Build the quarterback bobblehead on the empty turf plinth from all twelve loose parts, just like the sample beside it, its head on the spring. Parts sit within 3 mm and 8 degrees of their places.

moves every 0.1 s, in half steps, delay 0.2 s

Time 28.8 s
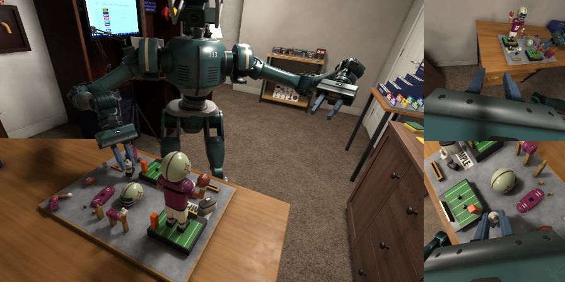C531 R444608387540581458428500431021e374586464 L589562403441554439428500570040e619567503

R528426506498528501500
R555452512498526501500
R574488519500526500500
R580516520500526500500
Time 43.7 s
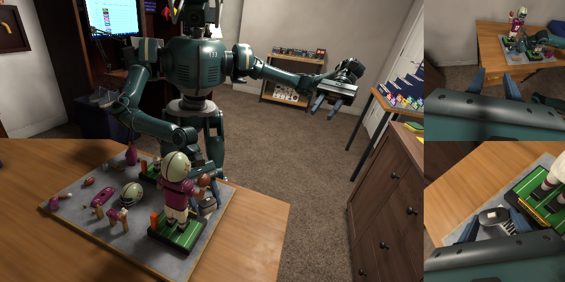C531 R509620358538576448419501442065e428583433 L589562403441554439428500570040e619567504

R500500500500500500460
R500500500500500500490
R500500500500500500490
R500500500500500500490
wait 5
R500492500
R498480501500502500500
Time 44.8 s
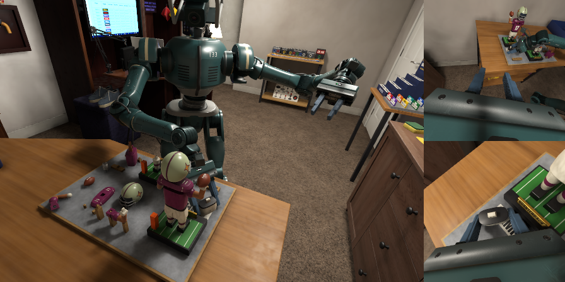C531 R509620358538576448419501442057e428583433 L589562403441554439428500570040e619567504

R489464505499512498500
R479456513500524500500
R468454525500532500500
R458456532500536500500
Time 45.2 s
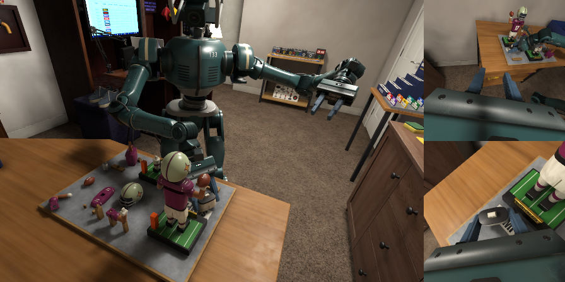C531 R508615359536576446416501446057e427582433 L589562403441554439428500570040e619567504

R449462537500536500500
R448466540500536500500
R449470541500538500500
R447470542500538500500
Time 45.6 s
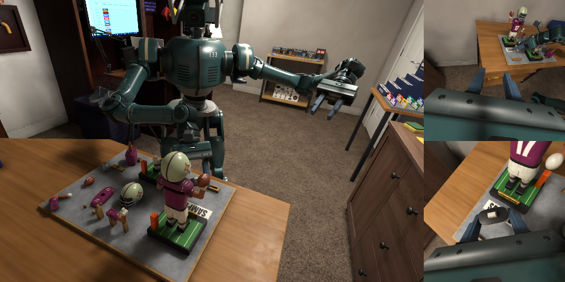C531 R499606366521576439405501469057e422582433 L589562403441554439428500570040e619567504

R447472542500538500500e476480497
R446472543500538500500e470460490
R446470543501538502500e471450488
R446472545503536501500e477452489
